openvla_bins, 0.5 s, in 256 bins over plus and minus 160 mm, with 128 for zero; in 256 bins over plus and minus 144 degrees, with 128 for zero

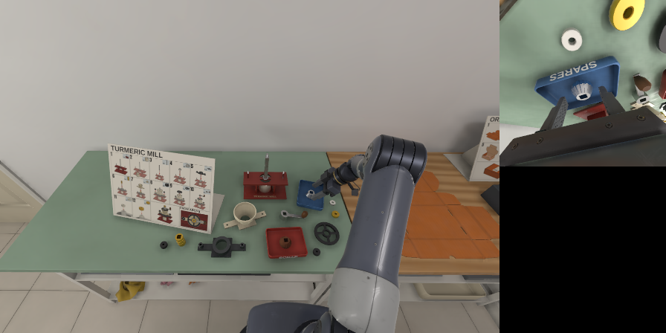R 281 107 932, -50 49 71, -28 69 -67, 62. Base. Camera 781, 0 -70 -71

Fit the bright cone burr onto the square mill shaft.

119 138 142 128 128 128 144 128 128 128
